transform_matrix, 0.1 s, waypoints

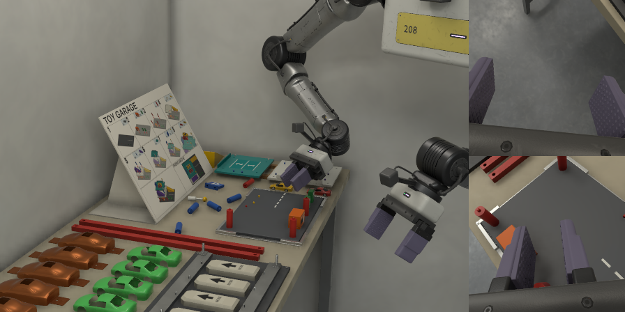R 234 -278 105, 85 -5 -52, -6 -100 0, 28. L 466 197 181, 54 -19 -82, -34 -94 0, 94. Base. Camera 1451 893 724, -62 -72 -31, -76 65 2
right matrix: 0.519 -0.063 0.852 0.234 -0.031 -0.998 -0.054 -0.278 0.854 0.001 -0.520 0.105; gripper: 0.028
left matrix: 0.771 -0.339 0.539 0.466 -0.279 -0.941 -0.192 0.197 0.572 -0.003 -0.820 0.181; gripper: 0.094
base: 0.000 0.000 0.000

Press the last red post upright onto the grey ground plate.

right matrix: 0.505 -0.002 0.863 0.239 0.001 -1.000 -0.003 -0.280 0.863 0.002 -0.505 0.105
left matrix: 0.776 -0.337 0.534 0.466 -0.277 -0.942 -0.192 0.198 0.567 0.001 -0.824 0.181
base: 0.000 0.000 0.001
